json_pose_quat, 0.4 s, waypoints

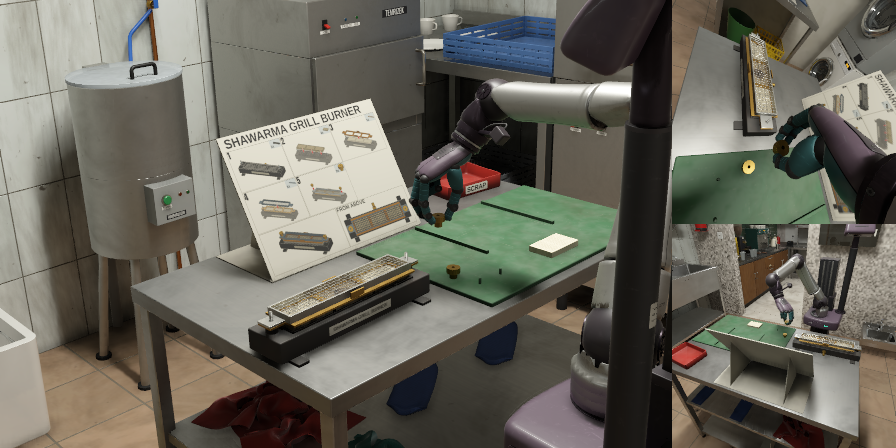R 529 -72 138, 0 0 -100, 45 89 0, 19, tips 14 29 124, 23 62 126, 6 64 125, -10 43 56, -22 42 51. Base. Camera -659 1035 751, 75 -55 -36, -60 -80 -5
{"arm": {"position": [0.529, -0.072, 0.138], "rotation": [0.000, -0.232, -0.973, -0.002], "gripper": 0.019, "thumb": [0.014, 0.029, 0.124], "index": [0.023, 0.062, 0.126], "middle": [0.006, 0.064, 0.125], "ring": [-0.010, 0.043, 0.056], "little": [-0.022, 0.042, 0.051]}, "base": [0.000, 0.000, 0.000]}

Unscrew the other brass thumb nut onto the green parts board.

{"arm": {"position": [0.522, -0.119, 0.134], "rotation": [0.001, -0.474, -0.881, 0.001], "gripper": 0.003, "thumb": [0.015, 0.038, 0.122], "index": [0.022, 0.057, 0.124], "middle": [0.006, 0.059, 0.123], "ring": [-0.011, 0.042, 0.056]}}
